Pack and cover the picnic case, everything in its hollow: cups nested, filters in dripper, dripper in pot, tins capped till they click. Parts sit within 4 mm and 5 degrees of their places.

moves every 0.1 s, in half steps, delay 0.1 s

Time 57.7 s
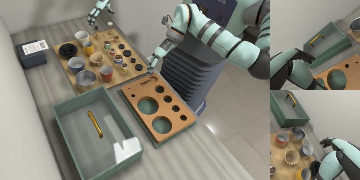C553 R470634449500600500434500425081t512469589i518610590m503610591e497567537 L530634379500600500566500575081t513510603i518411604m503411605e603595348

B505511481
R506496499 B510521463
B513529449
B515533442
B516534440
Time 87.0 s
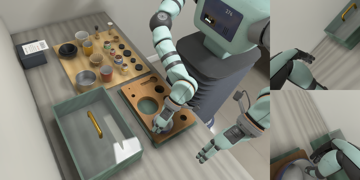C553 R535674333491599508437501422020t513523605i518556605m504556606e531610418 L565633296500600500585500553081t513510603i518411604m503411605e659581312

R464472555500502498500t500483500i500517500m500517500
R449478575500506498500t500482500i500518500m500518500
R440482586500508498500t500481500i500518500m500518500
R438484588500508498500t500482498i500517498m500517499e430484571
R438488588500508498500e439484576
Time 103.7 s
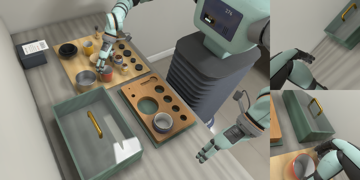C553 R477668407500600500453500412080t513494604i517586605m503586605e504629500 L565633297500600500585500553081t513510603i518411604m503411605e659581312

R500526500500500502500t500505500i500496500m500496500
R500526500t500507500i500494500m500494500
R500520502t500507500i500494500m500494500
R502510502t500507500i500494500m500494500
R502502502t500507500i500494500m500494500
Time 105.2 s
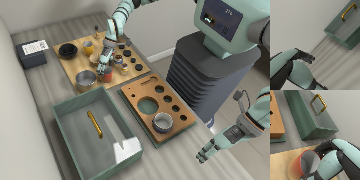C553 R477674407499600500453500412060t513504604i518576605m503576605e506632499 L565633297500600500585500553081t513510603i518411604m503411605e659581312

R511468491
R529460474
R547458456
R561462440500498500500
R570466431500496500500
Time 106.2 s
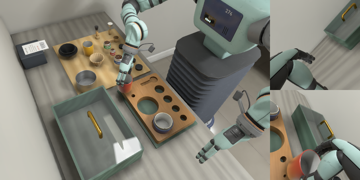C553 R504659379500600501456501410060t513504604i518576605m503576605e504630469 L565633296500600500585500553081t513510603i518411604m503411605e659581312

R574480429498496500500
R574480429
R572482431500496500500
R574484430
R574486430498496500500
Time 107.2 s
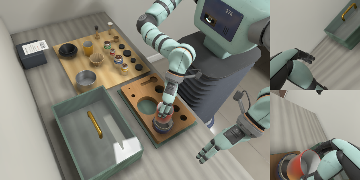C553 R541655342500600501460501408060t513504604i518576605m503576605e523625431 L565634296500600500585500553081t513510603i518411604m503411605e659581312

hold
hold
hold
R500502504t502519499i498488500m501494499
R500506504
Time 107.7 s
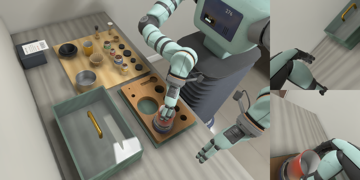C553 R541656341500600500460500408060t513504604i518576605m503576605e523626431 L565633296500600500585500553081t513510603i518411604m503411605e659581312

R500508504
R500512504
R500520504
R500528502
R500536502
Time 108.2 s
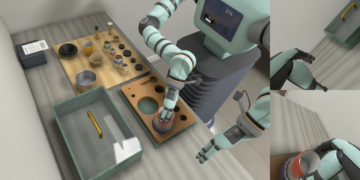C553 R541662341500600500461500408060t514504604i517576605m503576605e524629432 L565633296500600500585500553081t513510603i518411604m503411605e659581312

R500542502
R500536502
R500526504t500519499
R500512504
hold
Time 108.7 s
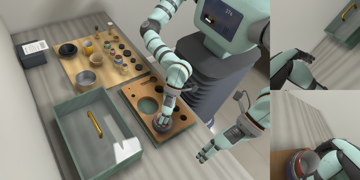C553 R541672341500600500461500408060t514504605i517576605m503576605e525632433 L565633296500600500585500553081t513510603i518411604m503411605e659581312

hold
hold
Rt500510500i500494500m501497500
Rt501500500i500499500m500499500
Rt500499500i500501500m500501500
Rt500499500i500502500m500502500
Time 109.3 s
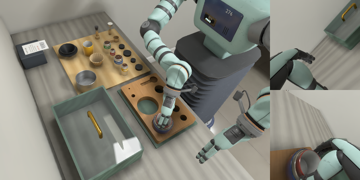C553 R541672341500600500461500408062t514502604i517577605m503576605e525632433 L565633296500600500585500553081t513510603i518411604m503411605e659581312

Rt500499500i500502500m500503500
Rt500498500i500503500m500503500
Rt499494500i500505500m500505500
Ri500503500
hold
hold
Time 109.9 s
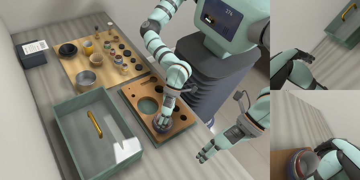C553 R541672341500600500460500408074t513496604i517582605m503583605e525632433 L565633296500600500585500553081t513510603i518411604m503411605e659581312

R500490504
R499478506
R486470520t500503500i500498500m500499500
R467470540500502500500t500508501i500495501m500497500
R451476560500504500500t500503500i500498500m500499500
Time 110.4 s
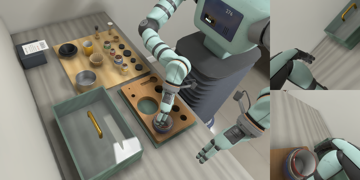C553 R538667345499600500460500408070t513498605i517580605m503582605e521632437 L565634296500600500585500553081t513510603i518411604m503411605e659581312

R439480576500508500500t500499500i501500500m500499500
R434484583500512500500e452502572
R432488585502514500500t500498500i500501500
R430492585502514500500
R430492585502512500500
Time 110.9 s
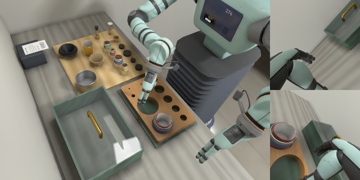C553 R519663367499600499450499413071t513498605i518580606m503581605e509633458 L565633296500600500585500553081t513510603i518411604m503411605e659581312

R430494585502512500500
R430494585500514500500
R430496585500514500500
R430496585502512500500
R432494585502512500500
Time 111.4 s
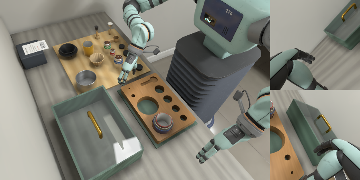C553 R499662390500600500441499420071t513498605i518580606m503581605e503631482 L565633297500600500585500553081t513510603i518411604m503411605e659581312

R432494583500514500500
R432496583500514500500
R432496585502512500500
R430494585502512500500
R430494583500512500500
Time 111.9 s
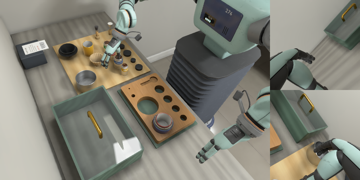C553 R480662413500600500431500428071t513498605i518580606m503581605e504625504 L565633297500600500585500553081t513510603i518411604m503411605e659581312

R432496583500512500500
R432498583500514500500
R432500583500514500500
R434500583500512500500
R433504581500510502500
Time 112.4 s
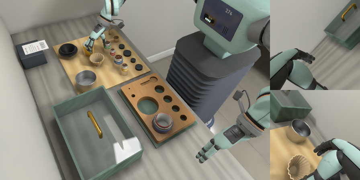C553 R460662436501600499423500436071t513498605i518580606m503581605e508617520 L565633297500600500585500553081t513510603i518411604m503411605e659581312

R437510578500508502500
R449514565
R465518545
R483516522
R495506507
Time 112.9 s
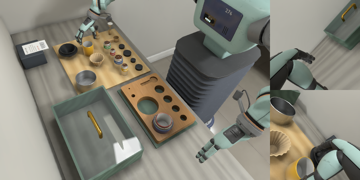C553 R448666451500600499421500439071t513498605i518580606m503581605e510616525 L565633297500600500585500553081t513510603i518411604m503411605e659581312

hold
hold
R502496502500502500500
hold
R502506500
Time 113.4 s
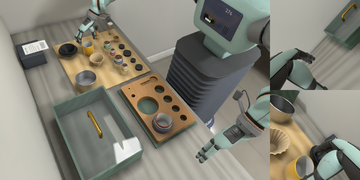C553 R448667451500600499420500440071t513498605i518580606m503581605e510616525 L565633297500600500585500553081t513510603i518411604m503411605e659581312

R504520500502502500500
R504526500t500504500i500496500m500495500
R502522500
R502514502i500496500m500495500
R502506502t500503500i500496500m500495500
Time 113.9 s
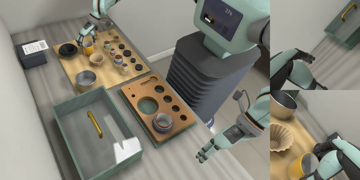C553 R448673451501600500420501441063t513501605i517576606m503576605e511619523 L565633297500600500585500553081t513510603i518411604m503411605e659581312

Rt500503500i500496500m500495500
Rt500503500i500496500m500495500
Rt500503500i500496500m500495500
Rt500503500i500496500m500495500
Rt500503500i500496500m500495500
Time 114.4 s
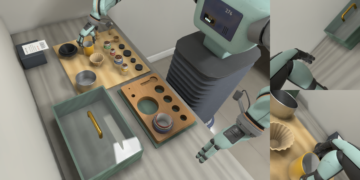C553 R448673451500600500420501441053t513505605i517571606m503569605e511620523 L565633297500600500585500553081t513510603i518411604m503411605e659581312

Rt500499500i500501500m501500500
Rt500506500i500497500m500499500
Rt500513499i500493499m500497499
Rt500518499i500490499m500494499
Ri500490499
Rt501517499i500488499m500492499
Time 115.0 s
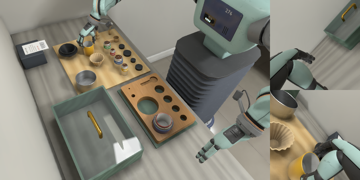C553 R448673451500600500420500441051t513506605i518569605m503569605e511620523 L565633297500600500585500553081t513510603i518411604m503411605e659581312

hold
R502492500
R502472500t501518498
R506452497
R516438484
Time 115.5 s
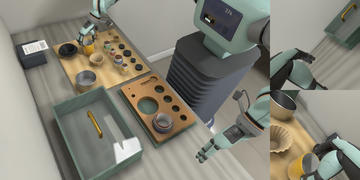C553 R448668450500600500420500441050t513506605i518569605m503568605e510617524 L565633297500600500585500553081t513510603i518411604m503411605e659581312

R527430471
R543436452500496500500
R553446439500492500500
R560458430500488500500
R565468426500488498500
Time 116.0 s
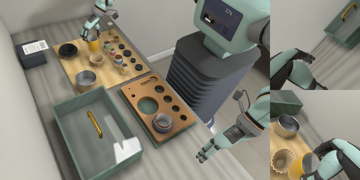C553 R460653436499600501423500436050t513506605i518569605m503568605e506612520 L565633297500600500585500553081t513510603i518411604m503411605e659581312

R567476423498488498500
R567482423500488500500
R567488423500488500500
R567492423498488498500
R567494423500486498500
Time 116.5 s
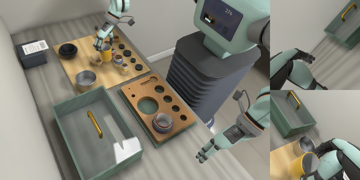C553 R479649414500600500431500428050t513506605i518569605m503568605e501616505 L565633297500600500585500553081t513510603i518411604m503411605e659581312

R567494423500486500500
R567496423498488500500
R569496423498488498500
R569496423500488498500
R567496423500488500500
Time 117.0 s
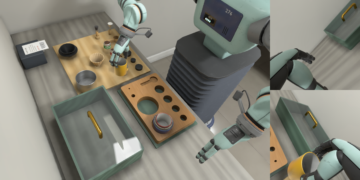C553 R498649392501600501440501420050t513506605i518569605m503568605e498619483 L565633297500600500585500553081t513510603i518411604m503411605e659581312

R567496423498488500500
R567496425498488500500
R567496425500488500500
R567494425500488498500e526508414
R565496426498488498500
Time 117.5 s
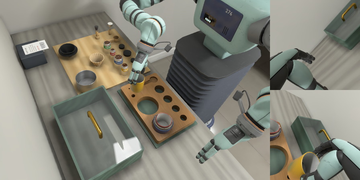C553 R516649370501600502449502414050t513506605i518569605m503568605e502621458 L565633296500600500585500553081t513510603i518411604m503411605e659581312

R567498425498488500500
R567500425498488500500
R565502426498488500500
R564506428498490500500
R558508434
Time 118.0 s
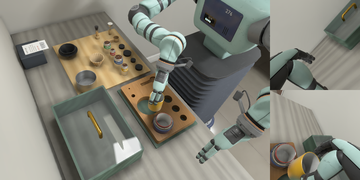C553 R535650348501600502459502409050t513506605i518569605m503568605e514620436 L565633296500600500585500553081t513510603i518411604m503411605e659581312

R543512452
R525514473496498500500
R511506491
hold
hold
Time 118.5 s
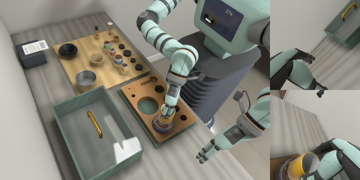C553 R541653340500600501460501408050t513506605i518569605m503568605e520620430 L565633296500600500585500553081t513510603i518411604m503411605e659581312

hold
R498502502
R498508502
R498510502
R500512504
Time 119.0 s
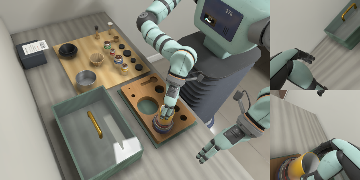C553 R541655340500600500460501408050t513506605i518569605m503568605e521621430 L565633296500600500585500553081t513510603i518411604m503411605e659581312

R500522504t502518499i499489499
R500532502
R500540502
R500544504
R500540504
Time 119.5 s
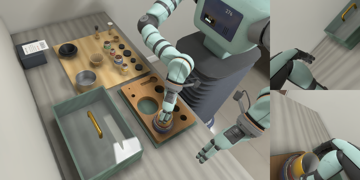C553 R541666340500600501460501408050t514506605i517569605m503568605e522626431 L565633296500600500585500553081t513510603i518411604m503411605e659581312

R500528502
R500514502
hold
Rt499518498m501494499
hold
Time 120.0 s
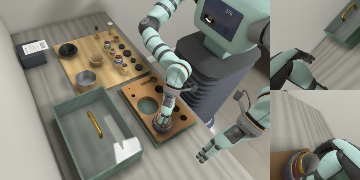C553 R541670340500600500460500408050t514506605i517569605m503568605e523628432 L565633297500600500585500553081t513510603i518411604m503411605e659581312

hold
R502500504
R503500506t500514499i500492499m500495499
Rt500505500i500497500m500498500
R500500504502500498500t500499500i500501500m500501500
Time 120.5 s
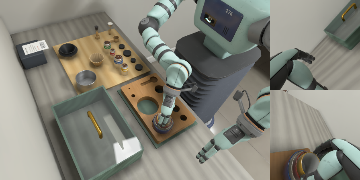C553 R541670340500600500460500408051t513505605i517569605m503568605e523628432 L565633296500600500585500553081t513510603i518411604m503411605e659581312

Rt500499500i500501500
Rt500498500i500502500m500502500
Rt500498500i500502500m500503500
Rt500495500i500507500m500508501
Rt500496500m500510501
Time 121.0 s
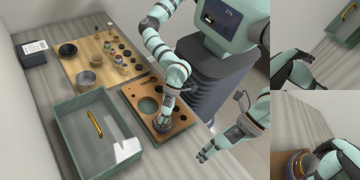C553 R541670340501600500460501408058t513502605i517573606m503571604e523628432 L565633296500600500585500553081t513510603i518411604m503411605e659581312

Rt500499500m500511501
Rm500509501
R502494504m500501500
R500480504m500497500
R493468507t500503500i500498500m500498500
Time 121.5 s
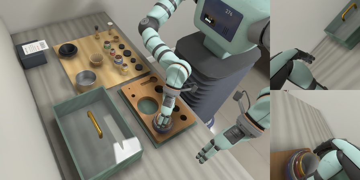C553 R541669341501600501460501408066t513500605i518577605m503580605e523628432 L565633296500600500585500553081t513510603i518411604m503411605e659581312

R472466516500502500500t500508500i500492500m500494500
R449470526500504500500t500512500i500489500m500489500
R428476537502506500500t499511500i500489500m500488500
R411482543504510498500t499511500i500488500m500488500e459484541
R405488546504512498500t500510500i500489500m500488500e459484543
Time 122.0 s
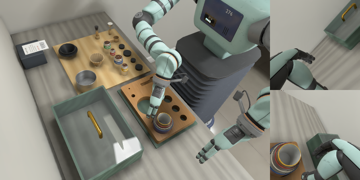C553 R525662348502600502456503410040t513513605i517564606m503567606e514625440 L565633296500600500585500553081t513510603i518411604m503411605e659581312

R405490546504512498500t500509500i500494500m500489500
R405494546504510498500t500503500i500496500m500494500
R407494546504510500500t500504500m500496500
R405496546504512500500t500502499i500496499m500498499
R405498546504512498500t501508498i500494498m500497499
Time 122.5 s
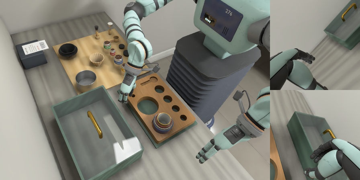C553 R498661360504600505446507416022t513522605i517556605m503556605e505622452 L565633296500600500585500553081t513510603i518411604m503411605e659581312

R405500546502512498500t500501500i501500500m500500499
R405498546502512500500i500502501m500501501
R405500546504512500500i500503501m500501501
R407500546504512500500
R407502546502510500500
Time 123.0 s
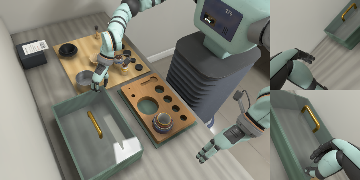C553 R471662372507599508437510423020t513523605i518555605m503556606e501619459 L565633296500600500585500553081t513510603i518411604m503411605e659581312

R407506546502510500500
R409510545504510500500
R419514542502508500500
R441518531
R466520518
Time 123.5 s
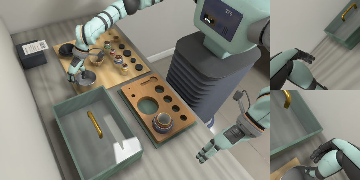C553 R448666383510599509432513428021t513523605i518556605m503556606e501617458 L565633296500600500585500553081t513510603i518411604m503411605e659581312

R485512508
hold
hold
hold
R505516507
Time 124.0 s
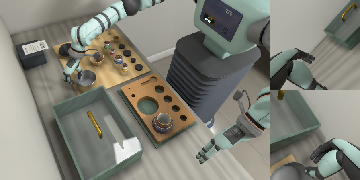C553 R446668384509599509432512428021t513523605i518556605m503556606e501617456 L565633296500600500585500553081t513510603i518411604m503411605e659581312

R507534509
R505534505500500502500
R502528504
R502512504
R502500504
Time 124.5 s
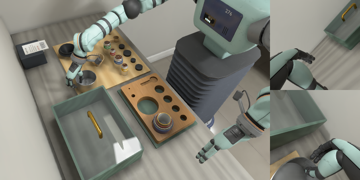C553 R446676385508599509432512428021t513523605i518556605m503556606e503620456 L565633296500600500585500553081t513510603i518411604m503411605e659581312

hold
Rt500503500i500497500m500496500
Rt500506500i500495500m500494500
Ri500495500m500494500
Rt500505500i500495500m500494500
Rt500505500i500495500m500494500
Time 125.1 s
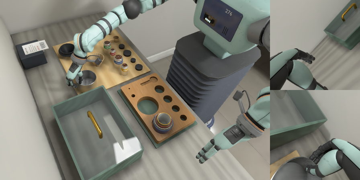C553 R446676385508599509432512428009t513528605i518550605m503549606e503620456 L565633296500600500585500553081t513510603i518411604m503411605e659581312

Rt500505500i500495500m500494500
Rt500505500i500494500m500494499
Rt500505500i500494500
Rt500507497i500496498m500497498
Rt502520491i499489494m501493496
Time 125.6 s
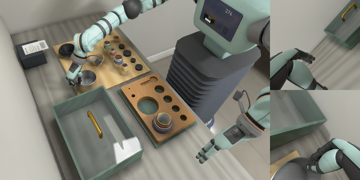C553 R446676385508599509432512428000t513532605i518544606m503544606e503620456 L565633296500600500585500553081t513510603i518411604m503411605e659581312

Rt504530482i498482489m501489493
Rt505532481i498480488m501488493
Rt504531482i498480489
hold
hold
